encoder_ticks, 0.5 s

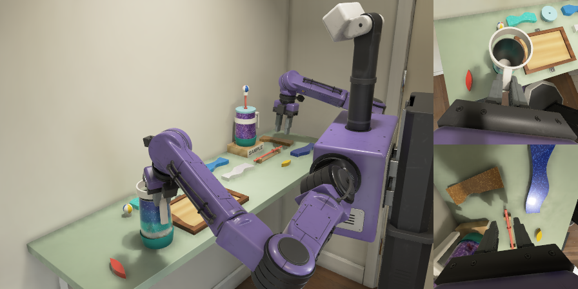R joints 149 96 48 109 -42 -126 -18, 419 -469 96, 10 8 -99, -97 22 -8, 34. L joints 142 96 62 118 75 98 -43, 454 365 171, 42 -34 -84, -62 -78 0, 18. Torso joints 565. Base. Camera -101 1101 659, 44 -82 -36, -89 -46 -3
3747,3144,2589,3283,1565,614,1843,34,3668,3145,2756,3395,2901,3165,1564,18,565,0,0,2048

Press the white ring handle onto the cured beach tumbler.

3748,3145,2589,3283,1565,615,1843,34,3642,3181,2720,3420,2885,3108,1569,0,565,0,0,2048
